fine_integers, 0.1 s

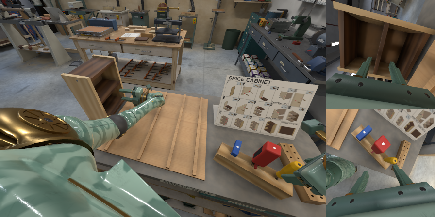R 424 -161 1118, 37 -1 -93, 84 -42 34, 70. L 399 594 1016, -43 90 0, 0 1 -100, 50. Base. Head 39 45. Camera 101 51 1474, 55 44 -71, 63 -78 0
42448,-16058,111827,24417,15518,4699,6965,39881,59433,101573,-15377,-3485,3469,4973,0,0,0,6791,7856

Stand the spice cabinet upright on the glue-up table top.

42418,-16030,111848,24417,15520,4707,6965,40232,58745,101600,-15362,-3487,3476,4973,-3,-2,-3,6787,7856
